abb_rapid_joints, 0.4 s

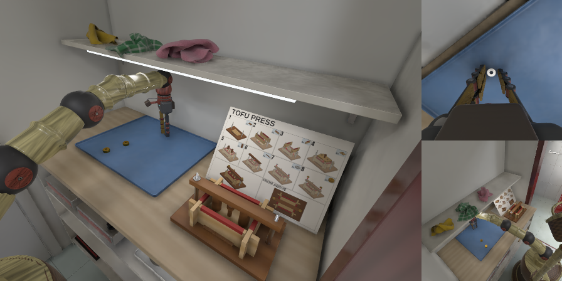R joints -22 55 7 33 0 84 42, 795 304 25, 0 0 -100, -34 -94 0, 31. Torso joints 17. Base. Camera 263 -484 554, 64 56 -52, 69 -72 6
MoveAbsJ [-21.6,54.8,7.4,32.8,0.0,84.4,41.7], vmax, fine, tool0;
g_MoveTo 31.4;
Set_torso [17.0];
Set_base [0.0,0.0,0.0];

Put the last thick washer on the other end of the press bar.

MoveAbsJ [-21.6,54.8,7.5,32.9,0.0,84.4,41.7], vmax, fine, tool0;
g_MoveTo 0.0;
Set_base [0.2,-0.1,0.0];
